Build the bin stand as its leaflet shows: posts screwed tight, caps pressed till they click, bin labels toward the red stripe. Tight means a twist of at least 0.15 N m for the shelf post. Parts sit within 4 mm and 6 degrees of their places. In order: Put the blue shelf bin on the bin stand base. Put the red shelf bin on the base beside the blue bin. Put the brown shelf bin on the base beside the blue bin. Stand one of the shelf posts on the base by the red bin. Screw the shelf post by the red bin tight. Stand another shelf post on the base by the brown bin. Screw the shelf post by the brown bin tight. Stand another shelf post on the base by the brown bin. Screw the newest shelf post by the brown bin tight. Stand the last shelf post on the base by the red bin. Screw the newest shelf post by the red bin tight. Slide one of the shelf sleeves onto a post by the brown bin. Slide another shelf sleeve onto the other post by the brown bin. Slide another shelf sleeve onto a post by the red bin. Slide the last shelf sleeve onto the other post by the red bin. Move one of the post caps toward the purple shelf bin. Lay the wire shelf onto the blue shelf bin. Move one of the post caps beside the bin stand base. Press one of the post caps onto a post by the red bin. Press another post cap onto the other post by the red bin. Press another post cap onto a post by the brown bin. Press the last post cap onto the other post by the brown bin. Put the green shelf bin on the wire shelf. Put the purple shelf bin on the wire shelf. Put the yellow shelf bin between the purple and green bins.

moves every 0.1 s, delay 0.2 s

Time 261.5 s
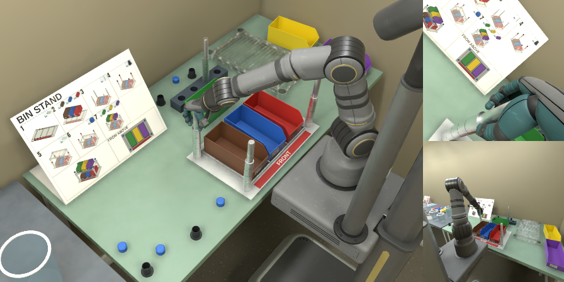C548 R489746490500600500425500566021t512519605i518554605m504552606e576659457

Ri500495500m500494500
Ri500495500m500499499
Ri500495500
Ri500494500
Rt501511498i499495498m500494498
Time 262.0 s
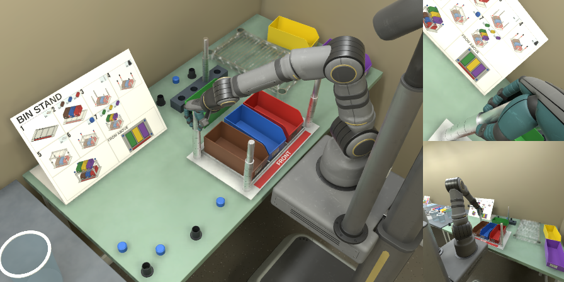C548 R489745490500600501425499566016t512518605i518547606m504547606e576659457

Rt502520495i498490495m500491497
Rt503527491i498486492m500489496
Rm501489495
R501502501t502526491i499485492m501488494
R501505502500504500500i500485493
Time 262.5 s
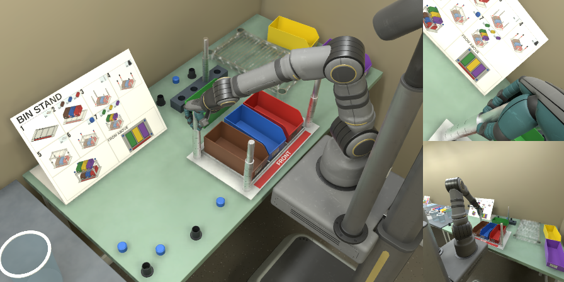C548 R489746490500600501425499566013t513521604i517545605m503546606e576659457

R501509501500509500500
R502510502499523500500
R503510503499539499500
R503509503500551499500
R504509503500557499500
